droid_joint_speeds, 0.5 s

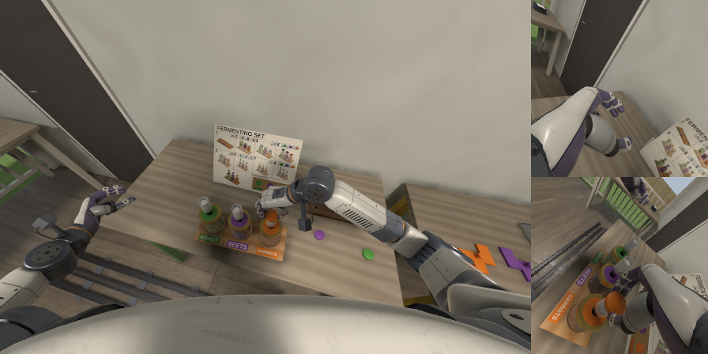R joints 31 33 -52 122 56 -72 -13, 390 -19 226, 2 3 -100, 22 97 3, 34, tips 14 19 124, 24 68 125, 6 68 125, -10 43 56, -22 41 52. L joints -54 54 27 115 131 8 6, 437 460 276, 75 -57 -34, -60 -80 0, 45, tips 15 -17 125, 23 -77 125, 6 -76 125, -10 -40 66, -22 -39 60. Torso joints 915. Base. Head 0 52. Camera 124 -1 769, 62 0 -79, 0 -100 0

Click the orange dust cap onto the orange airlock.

[0.01, 0.00, 0.01, 0.02, 0.01, -0.01, 0.01, 0.80, -0.002, -0.023, 0.012, 0.002, 0.011, 0.005, 0.001, 0.012, 0.006, 0.001, 0.003, 0.000, 0.001, 0.000, -0.002, -0.01, 0.00, 0.01, 0.01, 0.00, 0.00, 0.00, 0.54, 0.000, 0.000, 0.000, 0.000, 0.000, 0.000, 0.000, 0.000, 0.000, 0.000, 0.000, 0.000, 0.000, 0.000, 0.000, -0.001, 0.000, 0.000, 0.000, 0.00, 0.00]
